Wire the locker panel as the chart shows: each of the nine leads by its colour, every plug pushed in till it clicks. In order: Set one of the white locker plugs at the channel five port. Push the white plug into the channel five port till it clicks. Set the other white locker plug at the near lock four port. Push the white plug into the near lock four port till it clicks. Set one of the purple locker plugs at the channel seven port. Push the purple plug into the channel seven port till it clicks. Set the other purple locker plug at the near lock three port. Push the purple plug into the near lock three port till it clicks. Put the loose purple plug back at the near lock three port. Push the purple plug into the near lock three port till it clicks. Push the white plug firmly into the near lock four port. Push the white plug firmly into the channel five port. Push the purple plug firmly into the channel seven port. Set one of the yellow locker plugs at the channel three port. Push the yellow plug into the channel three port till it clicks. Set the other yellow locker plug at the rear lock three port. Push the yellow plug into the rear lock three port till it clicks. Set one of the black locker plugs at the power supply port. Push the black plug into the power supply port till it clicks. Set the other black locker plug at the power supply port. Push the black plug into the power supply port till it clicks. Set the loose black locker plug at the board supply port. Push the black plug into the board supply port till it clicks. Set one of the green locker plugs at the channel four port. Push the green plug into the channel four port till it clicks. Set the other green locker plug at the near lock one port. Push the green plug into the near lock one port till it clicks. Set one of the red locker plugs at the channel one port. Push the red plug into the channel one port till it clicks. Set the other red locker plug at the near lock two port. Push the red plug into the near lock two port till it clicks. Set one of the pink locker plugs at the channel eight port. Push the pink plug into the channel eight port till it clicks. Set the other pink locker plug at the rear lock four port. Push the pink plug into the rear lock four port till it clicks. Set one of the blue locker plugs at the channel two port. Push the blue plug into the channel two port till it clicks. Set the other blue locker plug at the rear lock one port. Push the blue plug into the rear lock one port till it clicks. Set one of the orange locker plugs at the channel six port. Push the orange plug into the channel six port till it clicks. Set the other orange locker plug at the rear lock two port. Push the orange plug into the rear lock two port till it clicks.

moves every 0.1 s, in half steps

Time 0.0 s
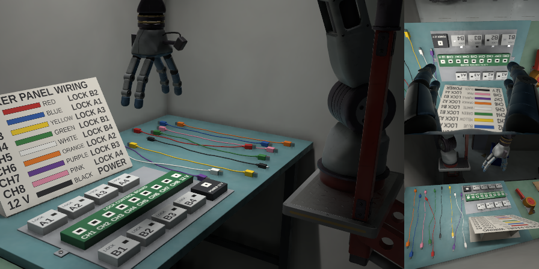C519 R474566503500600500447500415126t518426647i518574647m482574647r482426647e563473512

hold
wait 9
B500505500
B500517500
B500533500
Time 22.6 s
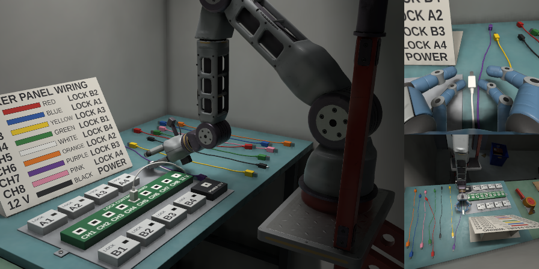C519 R466634578429550551558500581047t518469631i518532630m482519647r482481646e516509542

hold
Rm500487496r500501500
Rm500486495r500514495
Rm500486495
Rm500487494r500514495
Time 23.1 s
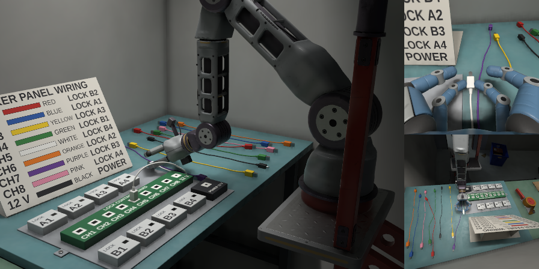C519 R466634578429550551558500581047t518469631i518532630m482512644r482484646e516509542

Rr500513495
hold
Rr500514494
hold
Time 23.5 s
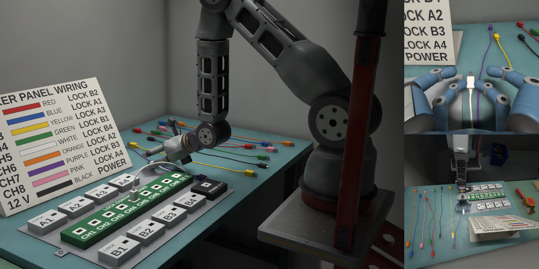C519 R466634578429550551558500581047t518469631i518532630m482511644r482484645e516509542

hold
hold
R497476496502498502500
R495446491503500504500
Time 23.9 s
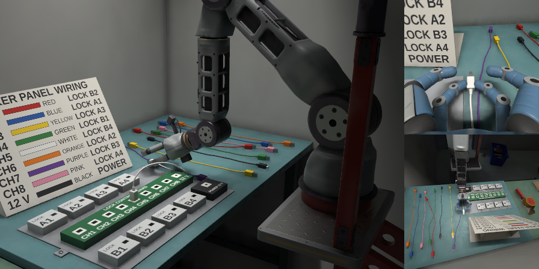C519 R466630578429548551558500582047t518469631i518532630m482511644r482484645e517507541

R489414479497512505500
R483398466486524504500
R487398451472534504500
R496414442460542504500
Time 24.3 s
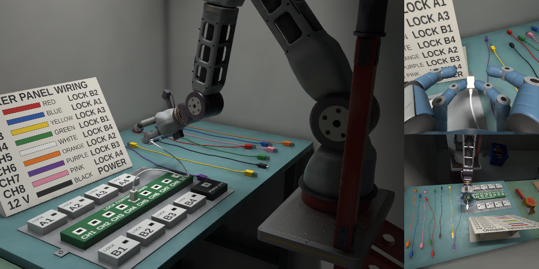C519 R464610570438554557573513568047t518469631i518532630m482511644r482484645e526489522

R510434440452544507500
R518454441448542507500
R528466442445536508500
R536470436440530506500
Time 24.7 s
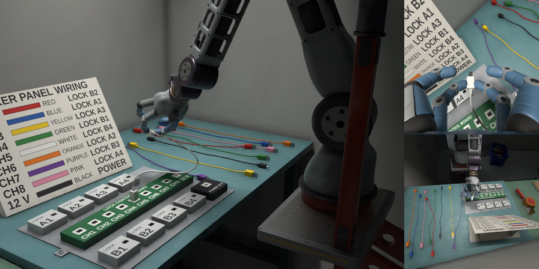C519 R469601556450572548586538534047t518469631i518532630m482511644r482484645e542476506

R550476426438522503500
R561482417437512497500
R571492413436508493500
R575504413438508488500
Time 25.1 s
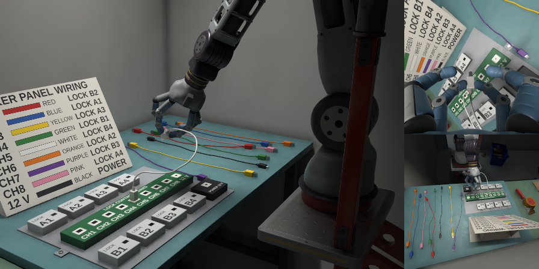C519 R482598537455588515589545504047t518469631i518532630m482511644r482484645e561470499

R576520421440516486500
R570536434441524484500
R556552450441530482500
R546564465443532480500
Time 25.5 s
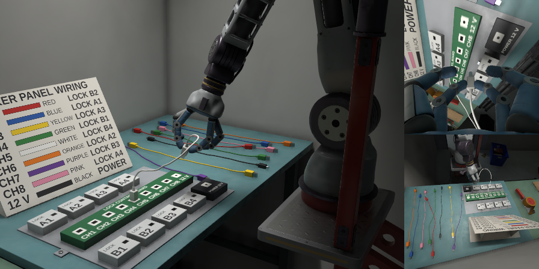C519 R496606522464592483591530470047t518469631i518532630m482511644r482484645e563469500

R537576479447534479500
R528580486453534478500
R519576493465522481500
R512562496482508484500
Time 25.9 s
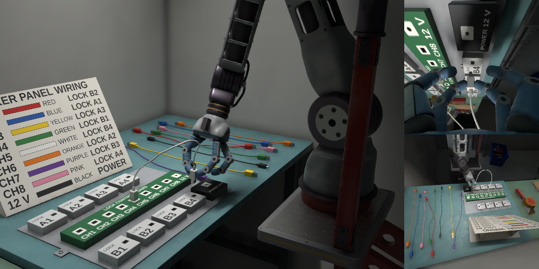C519 R501622519472588462585504447047t518469631i518532630m482511644r482484645e546478518

R506536499493502491500
hold
hold
hold
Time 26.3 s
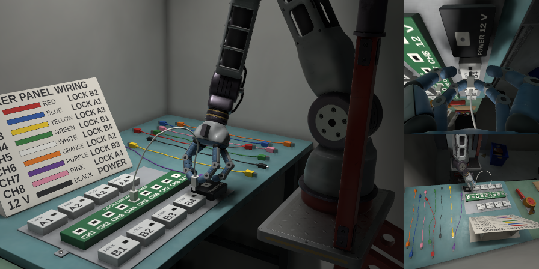C519 R502625519474588460585501447047t518469631i518532630m482511644r482484645e542481522

Rm500490497r500507501
Rm500487494r500513495
Rr500514494
Rm500489494r500516492
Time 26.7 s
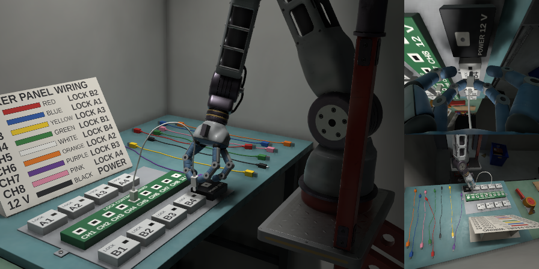C519 R502625519474588460585501447047t518469631i518532630m482510644r482483646e542481522

Rr500515493
hold
Rm500488495r500514494
hold
hold
